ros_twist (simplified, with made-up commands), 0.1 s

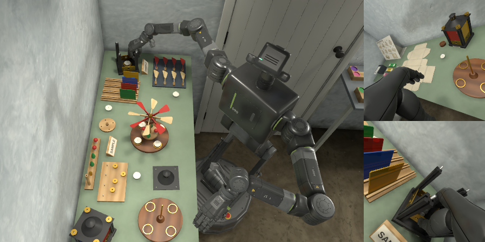R 58 -809 88, 0 0 -100, 89 -46 0, 0, tips 15 39 124, 21 52 125, 4 53 124, -12 52 122, -28 51 109. L 483 203 287, 0 0 -100, -100 0 0, 96, tips 15 12 123, 21 -106 124, 4 -106 125, -13 -107 122, -28 -104 102. Base. Camera 939 374 1521, -45 -37 -81, -74 67 10

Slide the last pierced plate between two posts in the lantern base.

right_twist: {linear: {x: 0.001, y: -0.002, z: -0.085}, angular: {x: 0.00, y: 0.00, z: 0.00}}
right_gripper: {position: 0.000}
right_thumb: {thumb_x: 0.000, thumb_y: 0.000, thumb_z: 0.000}
right_index: {index_x: 0.000, index_y: 0.000, index_z: 0.000}
right_middle: {middle_x: 0.000, middle_y: 0.000, middle_z: 0.000}
right_ring: {ring_x: 0.000, ring_y: 0.000, ring_z: 0.000}
right_little: {little_x: 0.000, little_y: 0.000, little_z: 0.000}
left_twist: {linear: {x: 0.000, y: 0.000, z: 0.000}, angular: {x: 0.00, y: 0.00, z: 0.00}}
left_gripper: {position: 0.096}
left_thumb: {thumb_x: 0.000, thumb_y: 0.000, thumb_z: 0.000}
left_index: {index_x: 0.000, index_y: 0.000, index_z: 0.000}
left_middle: {middle_x: 0.000, middle_y: 0.000, middle_z: 0.000}
left_ring: {ring_x: 0.000, ring_y: 0.000, ring_z: 0.000}
left_little: {little_x: 0.000, little_y: 0.000, little_z: 0.000}
cmd_vel: {linear: {x: 0.000, y: 0.000}, angular: {z: 0.00}}
